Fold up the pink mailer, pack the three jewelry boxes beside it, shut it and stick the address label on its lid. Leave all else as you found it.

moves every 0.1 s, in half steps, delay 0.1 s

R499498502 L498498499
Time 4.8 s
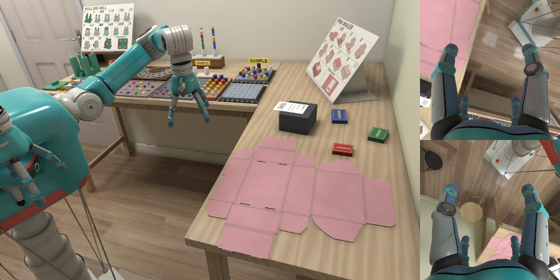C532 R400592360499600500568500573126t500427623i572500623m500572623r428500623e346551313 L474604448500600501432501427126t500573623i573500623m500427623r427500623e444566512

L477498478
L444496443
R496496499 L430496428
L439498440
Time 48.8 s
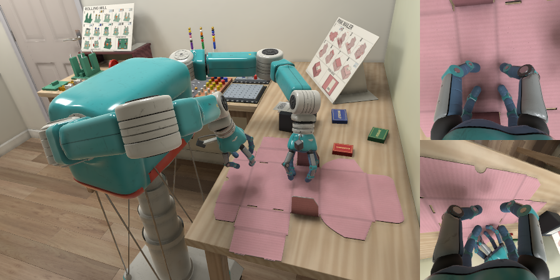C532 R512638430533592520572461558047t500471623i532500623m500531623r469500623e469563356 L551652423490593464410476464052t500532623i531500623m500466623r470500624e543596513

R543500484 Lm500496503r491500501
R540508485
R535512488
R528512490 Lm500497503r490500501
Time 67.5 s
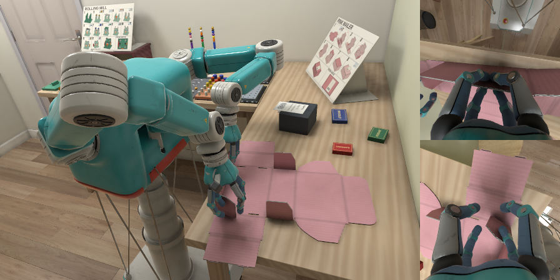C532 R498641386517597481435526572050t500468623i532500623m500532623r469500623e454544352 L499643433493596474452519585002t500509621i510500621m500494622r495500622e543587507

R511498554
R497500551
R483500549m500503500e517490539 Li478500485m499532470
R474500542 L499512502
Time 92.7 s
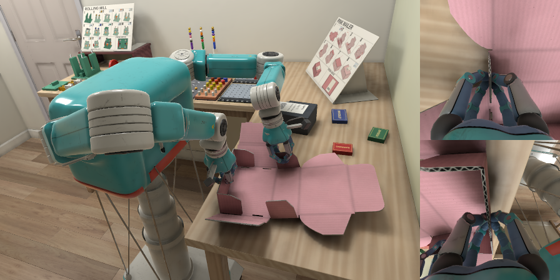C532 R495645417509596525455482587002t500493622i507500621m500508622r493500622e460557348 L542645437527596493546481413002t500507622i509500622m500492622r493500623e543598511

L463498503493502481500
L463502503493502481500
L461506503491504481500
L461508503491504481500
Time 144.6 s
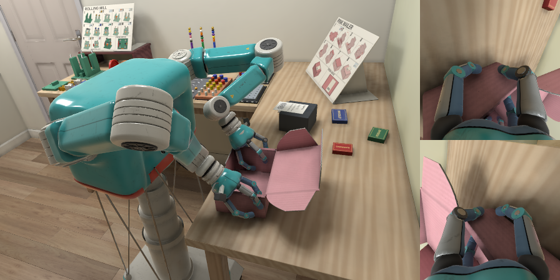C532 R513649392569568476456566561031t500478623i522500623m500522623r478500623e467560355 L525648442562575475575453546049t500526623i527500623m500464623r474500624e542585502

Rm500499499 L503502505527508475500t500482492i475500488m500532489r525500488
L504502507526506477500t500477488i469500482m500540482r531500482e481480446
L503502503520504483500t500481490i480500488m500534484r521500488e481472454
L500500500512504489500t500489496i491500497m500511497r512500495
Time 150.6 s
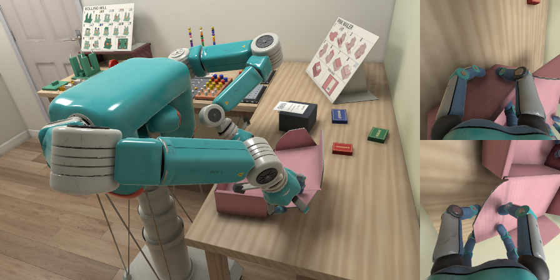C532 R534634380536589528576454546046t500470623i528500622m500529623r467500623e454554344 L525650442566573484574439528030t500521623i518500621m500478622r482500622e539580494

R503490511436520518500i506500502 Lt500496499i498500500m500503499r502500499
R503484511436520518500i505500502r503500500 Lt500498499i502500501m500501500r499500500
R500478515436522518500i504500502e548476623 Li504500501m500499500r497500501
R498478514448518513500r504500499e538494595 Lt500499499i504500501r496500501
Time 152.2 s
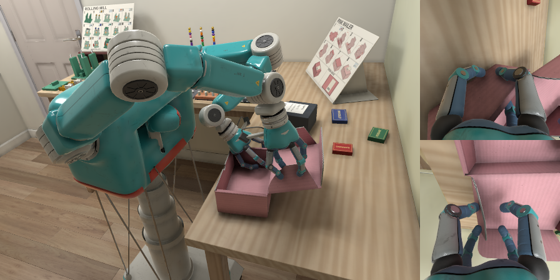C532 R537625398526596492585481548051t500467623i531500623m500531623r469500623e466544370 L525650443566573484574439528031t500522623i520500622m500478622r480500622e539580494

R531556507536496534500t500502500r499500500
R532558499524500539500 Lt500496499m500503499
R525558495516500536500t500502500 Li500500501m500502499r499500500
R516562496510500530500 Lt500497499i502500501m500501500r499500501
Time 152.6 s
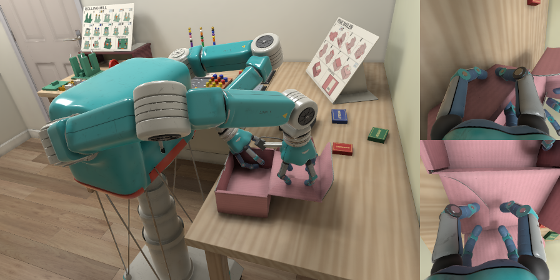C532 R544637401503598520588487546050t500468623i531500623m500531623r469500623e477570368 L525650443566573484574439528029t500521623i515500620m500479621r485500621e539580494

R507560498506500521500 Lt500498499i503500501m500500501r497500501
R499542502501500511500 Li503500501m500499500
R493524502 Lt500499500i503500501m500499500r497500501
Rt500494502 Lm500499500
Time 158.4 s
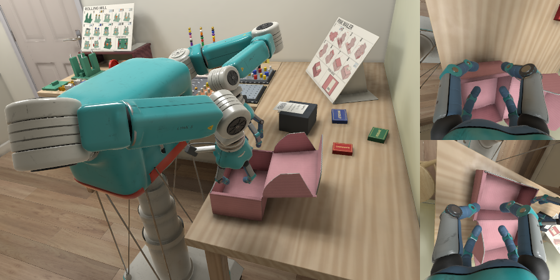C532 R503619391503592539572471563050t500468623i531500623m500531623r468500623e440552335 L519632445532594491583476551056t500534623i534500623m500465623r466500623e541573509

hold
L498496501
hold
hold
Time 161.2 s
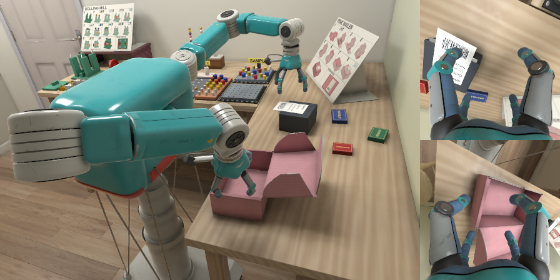C532 R501625391501591540572471563089t500448623i551500623m500551623r449500623e440555333 L567626530500600500433501574119t500566623i566500623m500434623r434500623e513571579

B510500464
R499498498 L501500496 B514499448
B516498439
L501498498 B516496441
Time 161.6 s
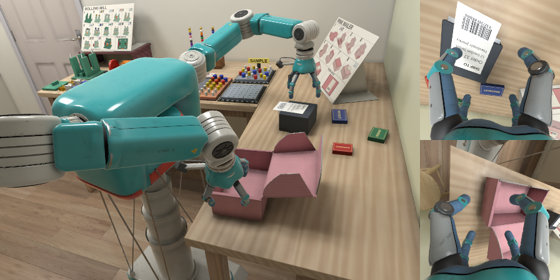C532 R496625381506591540579471554089t500448623i551500623m500551623r449500623e432555331 L578626512500600499442501581119t500566623i566500623m500434623r434500623e527571570

B515494453
B512492471
B506491491
R501496504 L498496508
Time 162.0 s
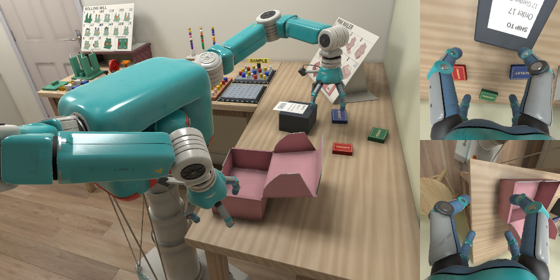C532 R490625370512591539586471543089t500448623i551500623m500551623r449500623e416555330 L589626487500600500454500589119t500566623i566500623m500434623r434500623e550571549

R496494507
hold
hold
hold
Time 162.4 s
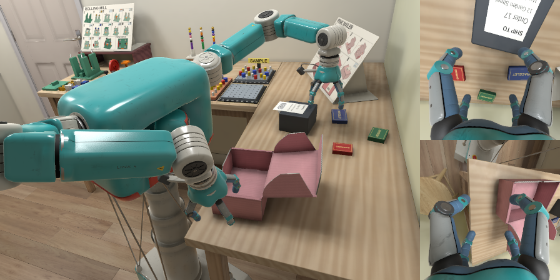C532 R490625371511591539585471543089t500448623i551500623m500551623r449500623e417555330 L588626490500600500453500588119t500566623i566500623m500434623r434500623e549571551

hold
hold
hold
L505500506 B500500500
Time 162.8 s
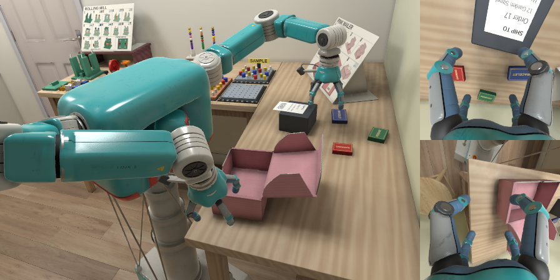C532 R490625371511591539585471543089t500448623i551500623m500551623r449500623e417555331 L588626490500600500453500588119t500566623i566500623m500434623r434500623e549571551

L533516535
L562534569
L581546583
L580544581
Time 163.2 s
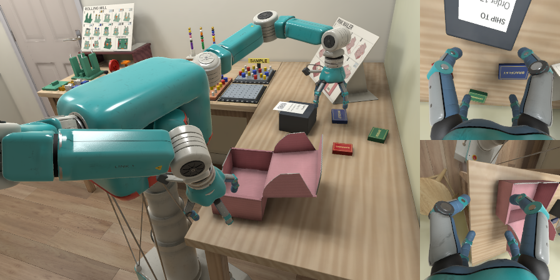C532 R490625371511591539585471543089t500448623i551500623m500551623r449500623e417555331 L600632502500600499453500588119t500566623i566500623m500434623r434500623e548573552

L563532567
L544522549
L523512526
L508502509
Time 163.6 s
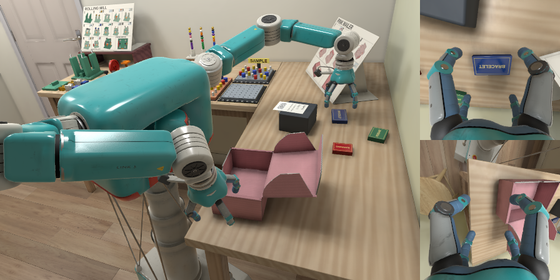C532 R490625371511591539585471543089t500448623i551500623m500551623r449500623e417555331 L610638512500600499453500588119t500566623i566500623m500434623r434500623e549575551

hold
hold
hold
L501524498t500495500i495500500m500504500r504500500
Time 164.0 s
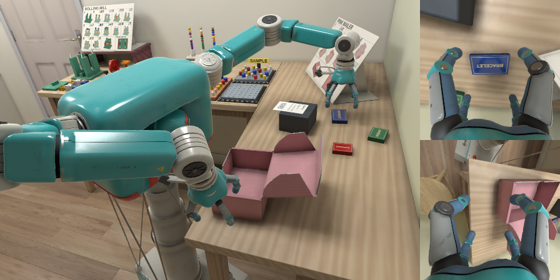C532 R490625371511591539585471543089t500448623i551500623m500551623r449500623e417555331 L610638512500600500453500588119t500566623i566500623m500434623r434500623e550576551

L502550499t500494500m500505500
L502552499502498501500i495500500m500505500r504500500
L502540501i496500500m500505500r504500500
L500534500t500498500r504500500
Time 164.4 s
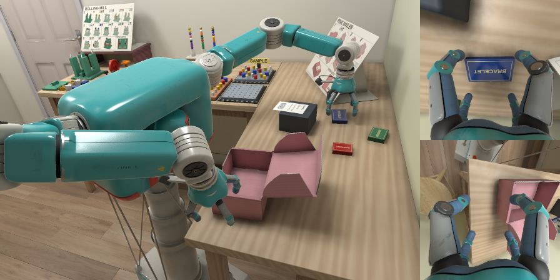C532 R490625371511591539585471543089t500448623i551500623m500551623r449500623e417555331 L611647512500600500453500588108t500560623i561500623m500439623r438500623e551578550

L498534501
L498526499t500496501i489500501m500510501r509500501
L498516499t500499500i499500500m500501500r501500500
L500506500t500495501i491500501m500509501r509500501
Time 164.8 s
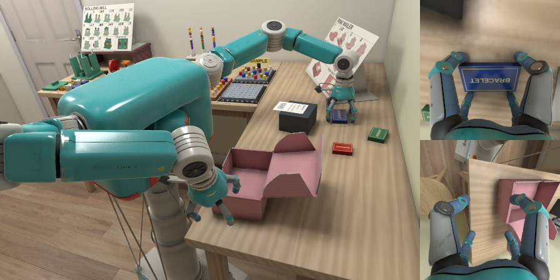C532 R490625371511591539585471543089t500448623i551500623m500551623r449500623e417555331 L611654512500600501453499588099t500558623i555500623m500445624r444500624e552581549

Lt500501500i505500500m500496500r498500500
hold
Li506500499m500494499r496500499
L498502501t500496499i498500499m500502499r502500499
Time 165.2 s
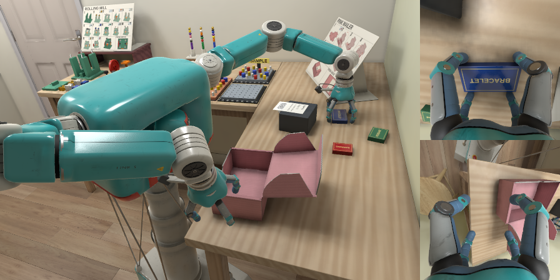C532 R490625371511591539585471543089t500448623i551500623m500551623r449500623e417555331 L611654512500600500453500588102t500558623i557500624m500443624r444500624e552581549

L500500500t500493500r504500500
L500496500i495500500m500505500r505500500
L500494500i494500500m500506500r506500500
Li494500500m500506500
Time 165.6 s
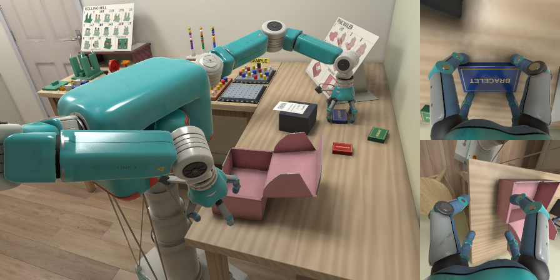C532 R490625371511591539585471543089t500448623i551500623m500551623r449500623e417555331 L611654512500600501453499588092t500552623i554500623m500446623r446500623e552581549

Li494500500m500505500r505500500
Li494500500m500505500r506500500
Lt500498499i494500500m500505500
Lt500497499i494500500m500505500r505500500
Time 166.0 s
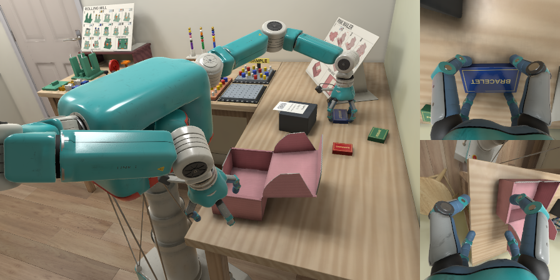C532 R490625371511591539585471543089t500448623i551500623m500551623r449500623e417555331 L611654512500600500453499588084t500550623i546500623m500453623r453500623e552581549

Lt500496500i495500500m500505500r505500500
Lt500496500i500500501m500500501r505500500
Lt500495500m500499500r501500500
Lt500498500i496500500m500504500r503500500
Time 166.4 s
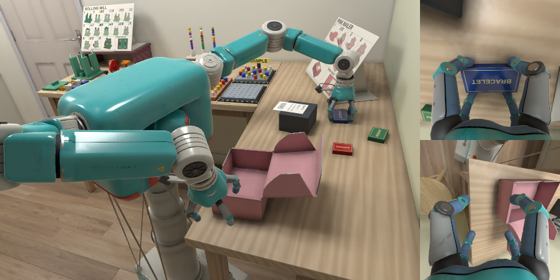C532 R490625371511591539585471543089t500448623i551500623m500551623r449500623e417555331 L611654512500600500453499588080t500547623i546500623m500454623r456500623e552581549

Lt500495500i489500499m500511499r508500499
Lt500495500i488500498m500512499r510500499
Li490500499m500510499
L498488501t500495500
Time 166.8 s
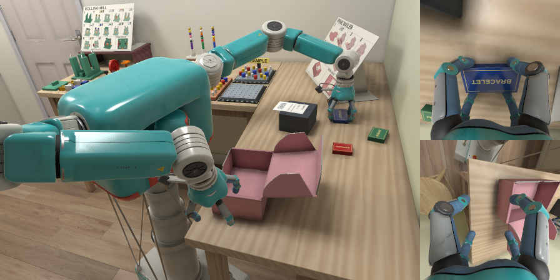C532 R490625371511591539585471543089t500448623i551500623m500551623r449500623e417555331 L611654512500600500453500588077t500546623i544500623m500456623r457500623e552581549

L498476499
L500454500
L499434502
L499418502
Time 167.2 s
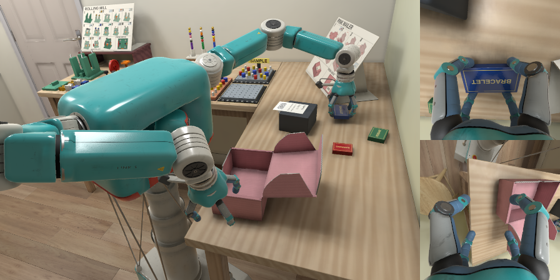C532 R490625371511591539585471543089t500448623i551500623m500551623r449500623e417555331 L611647512500600500453499588077t500546623i544500623m500456623r457500623e552579549

L498416499e491472501
L498446499
L499478502
hold
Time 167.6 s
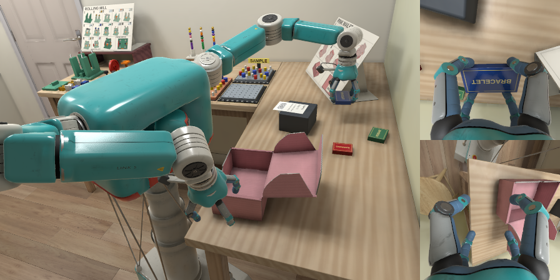C532 R490625371511591539585471543089t500448623i551500623m500551623r449500623e417555331 L611634512500600500453500588077t500546623i544500623m500456623r457500623e550575550

hold
L483450486500532500500
L466404469500564500500
L442398449501574498500
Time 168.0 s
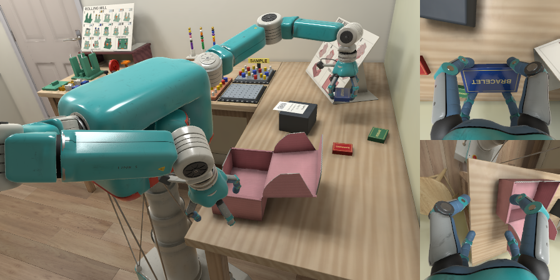C532 R490625371511591539585471543089t500448623i551500623m500551623r449500623e417555331 L609627510500600500467500594077t500546623i544500623m500456623r457500623e550574550

L426418433500574500500
L418438425500576500500
L412450419500576500500
L406460417499576502500
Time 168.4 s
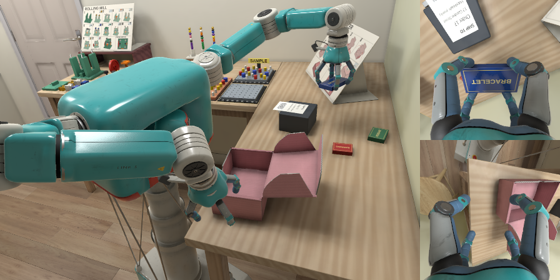C532 R490625371511591539585471543089t500448623i551500623m500551623r449500623e417555331 L594611495501600501523499597077t500546623i544500623m500456623r457500623e548570550

L406468417499574502500
L407478415499574502500e522492463
L407482415500574500500
L405486412500574500500
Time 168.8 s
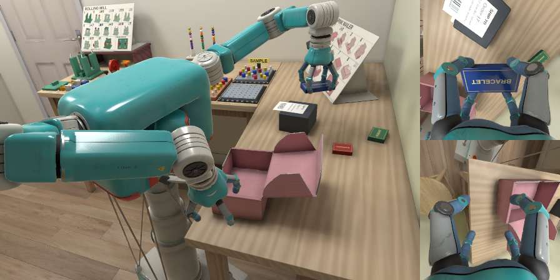C532 R490625371511591539585471543089t500448623i551500623m500551623r449500623e417555331 L574606477500600501571499570077t500546623i544500623m500456623r457500623e552568545

L405492412499574502500
L405496414499574502500i491499499m501509499r508499499
L405500414499574502500e530496409
L405506414498574501500
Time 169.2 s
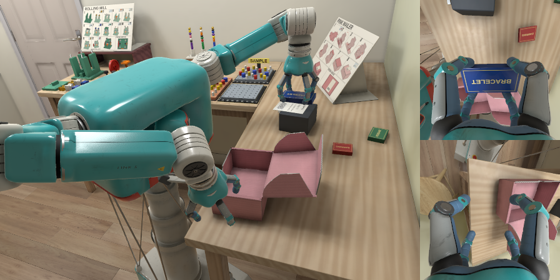C532 R490625371511591539585471543089t500448623i551500623m500551623r449500623e417555331 L553604457500600501598500521077t500546623i544500623m500456623r457500623e559568529

L405512414498574501500i491499499m501509499r508499500
L407518415500576500500i491499499m501509499r508499500
L409522416500574500500i491499499m501509499r508499499
L410530418498574501500i491499499m501509499r508499499e491514378
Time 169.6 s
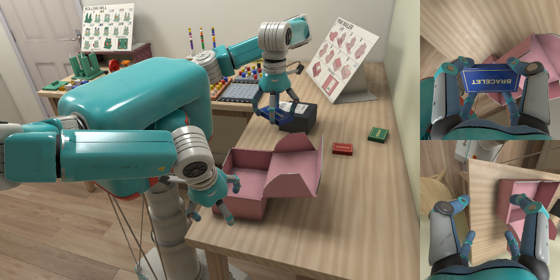C532 R490625371511591539585471543089t500448623i551500623m500551623r449500623e417555331 L533608438500600501594500465077t500546623i544500623m500456623r457500623e563569505

L413542421498574501500i491499499m501509499r508499499
L418560427498574501500i490499499m501509499r508499499
L428572436500570500500i490499499m501509499r508499499
L452570458500548500500i490499499m501509499r507499499
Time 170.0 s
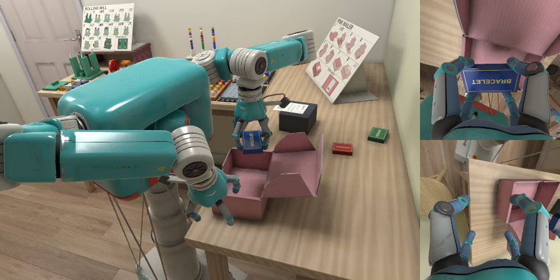C532 R490625371511591539585471543089t500448623i551500623m500551623r449500623e417555331 L513622420500600501556501417077t500546623i544500623m500456623r457500623e559577474

L477562480498526501500i491499499m501509499r507499499
L493558496498510501500i491499499m501509499r507499499
L498558501i490499499m501509499r508499499
L498558501i490499499m501509499r508499499
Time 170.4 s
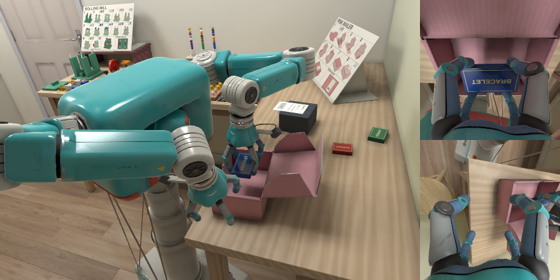C532 R490625371511591539585471543089t500448623i551500623m500551623r449500623e417555331 L511634417500600500545500411077t500546623i544500623m500456623r457500623e558584471

L498558501i490499499m501509499r508499499
L499558502i490499499m501509499r508499499
L499556502i490499499m501509499r508499499e501526502
L498540501i490499499m501509499r507499499e501518502
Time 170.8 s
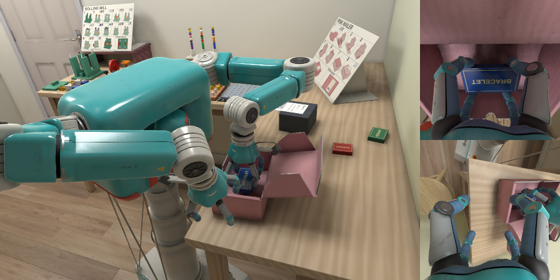C532 R490625371511591539585471543089t500448623i551500623m500551623r449500623e417555331 L511647417500600500546501411077t500546623i544500623m500456623r457500623e559592471

L498524501i490499499m501509499r507499499
L499514502i490499499m501509499r507499499
L499508502i490499499m501509499r508498499
Li491498499m501509499r508498499
